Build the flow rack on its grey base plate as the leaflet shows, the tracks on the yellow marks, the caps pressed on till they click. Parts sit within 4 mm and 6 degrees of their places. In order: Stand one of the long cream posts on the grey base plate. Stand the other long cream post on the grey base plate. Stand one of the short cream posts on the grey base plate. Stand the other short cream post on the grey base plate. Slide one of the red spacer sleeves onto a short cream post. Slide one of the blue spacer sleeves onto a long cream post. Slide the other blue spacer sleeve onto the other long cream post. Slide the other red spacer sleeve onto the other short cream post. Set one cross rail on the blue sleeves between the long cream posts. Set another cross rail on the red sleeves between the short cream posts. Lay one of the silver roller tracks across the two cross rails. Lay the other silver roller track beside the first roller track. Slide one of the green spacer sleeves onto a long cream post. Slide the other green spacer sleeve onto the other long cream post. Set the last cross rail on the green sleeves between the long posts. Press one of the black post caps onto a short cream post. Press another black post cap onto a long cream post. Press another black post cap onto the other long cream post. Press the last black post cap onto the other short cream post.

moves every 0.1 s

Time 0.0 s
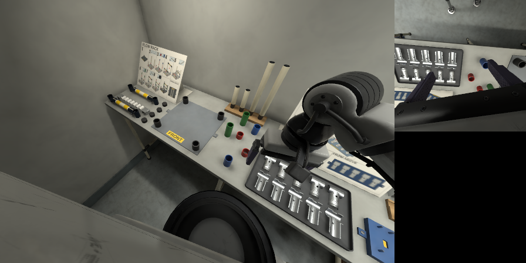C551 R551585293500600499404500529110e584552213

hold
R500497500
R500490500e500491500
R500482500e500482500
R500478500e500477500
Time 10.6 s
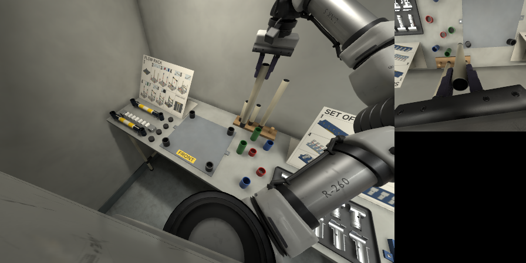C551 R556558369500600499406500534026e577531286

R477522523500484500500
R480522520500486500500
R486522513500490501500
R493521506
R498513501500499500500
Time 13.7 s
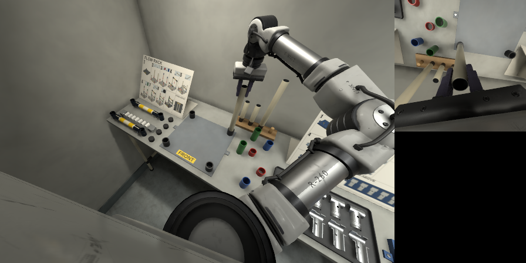C551 R549583376500600500401500517026e579543293

R500505500
R500504500
hold
R500499500
hold
hold
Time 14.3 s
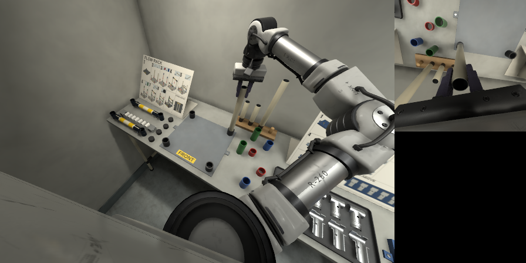C551 R549584376500600500401500517026e579543293

hold
hold
hold
R500500500500500500520
hold
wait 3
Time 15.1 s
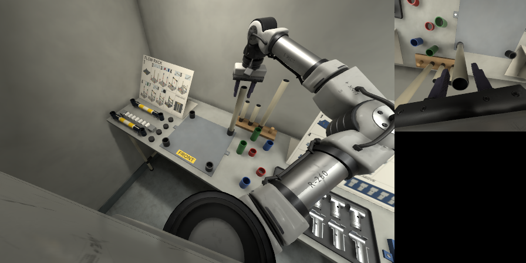C551 R549584376500600500401500517046e579543293

hold
hold
hold
R500486500
R501472500
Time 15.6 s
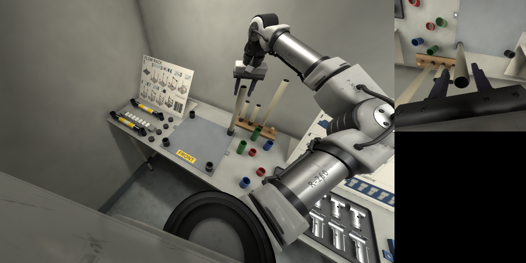C551 R549580376500600500401500517046e579542293

R502463500
R506461501500501500500
R518464503500505500500
R531471505500508500500
R541479507499511500500
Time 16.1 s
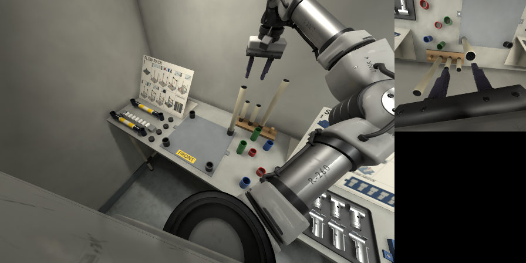C551 R558562378499600500403499525046e574535294

R546486508499512499500
R549493509500512499500
R550499509500512499500
R550505509500512500500
R548509509500511500500
